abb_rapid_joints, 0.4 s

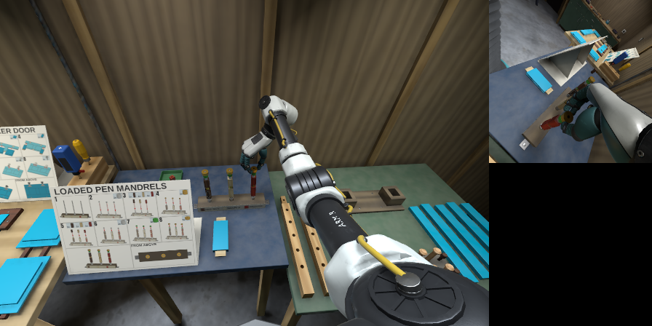R joints 52 30 51 57 -106 -84, 539 -404 1007, 0 0 -100, 24 97 0, 19, tips 15 28 125, 24 62 126, 6 62 126, -10 40 66, -22 39 59. Torso joints 447. Base. Head -33 41. Camera 63 -51 1557, 63 -41 -66, -55 -84 0
MoveAbsJ [51.8,30.3,51.0,57.4,-105.6,-84.4], vmax, fine, tool0;
g_MoveTo 18.7;
Set_thumb [15.0,28.1,124.7];
Set_index [23.9,61.6,125.8];
Set_middle [5.9,62.0,125.7];
Set_ring [-9.9,40.2,65.8];
Set_little [-21.5,38.7,59.4];
Set_torso [446.6];
Set_base [0.0,0.0,0.0];
Set_head [-33.3,41.4];

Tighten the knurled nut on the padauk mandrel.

MoveAbsJ [45.0,32.7,61.6,61.1,-100.4,-71.2], vmax, fine, tool0;
g_MoveTo 1.6;
Set_thumb [16.0,45.1,119.7];
Set_index [22.8,54.6,123.2];
Set_middle [6.0,53.9,122.3];
Set_ring [-9.9,40.2,60.6];
Set_little [-20.0,39.0,54.5];
